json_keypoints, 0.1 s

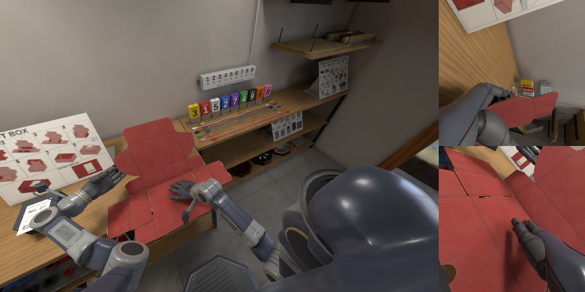R 426 -44 805, 4 2 -100, 86 51 5, 29, tips 55 104 74, 27 143 97, 5 153 102, -17 145 98, -40 121 88. L 599 154 998, 11 -93 35, -80 12 59, 96, tips 15 12 123, 21 -106 124, 4 -106 125, -12 -107 122, -28 -105 102. Base. Head -28 46. Camera 103 -37 1474, 61 -32 -72, -47 -88 0
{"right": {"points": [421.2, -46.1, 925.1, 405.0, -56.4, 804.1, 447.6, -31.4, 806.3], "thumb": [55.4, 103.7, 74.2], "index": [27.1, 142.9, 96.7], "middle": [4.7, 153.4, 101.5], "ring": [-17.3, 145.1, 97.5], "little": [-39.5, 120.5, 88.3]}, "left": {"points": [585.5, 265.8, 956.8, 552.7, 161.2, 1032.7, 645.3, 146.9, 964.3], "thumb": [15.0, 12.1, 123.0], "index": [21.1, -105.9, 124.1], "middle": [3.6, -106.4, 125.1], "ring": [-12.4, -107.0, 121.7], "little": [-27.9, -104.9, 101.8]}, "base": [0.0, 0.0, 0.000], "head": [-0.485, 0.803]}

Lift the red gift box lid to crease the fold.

{"right": {"points": [422.7, -45.7, 917.9, 407.7, -54.3, 797.9, 437.6, -37.0, 797.9], "index": [27.0, 142.9, 96.7], "middle": [3.7, 140.5, 114.5], "ring": [-17.2, 145.1, 97.6], "little": [-40.2, 122.9, 85.1]}, "left": {"points": [603.5, 262.4, 948.7, 591.3, 158.2, 1030.9, 670.4, 147.2, 946.7], "thumb": [15.0, 12.0, 123.1], "index": [21.1, -105.6, 124.2], "middle": [3.6, -106.3, 125.2], "ring": [-11.9, -106.5, 122.2], "little": [-28.3, -104.9, 102.0]}, "base": [-0.1, 0.2, 0.000]}
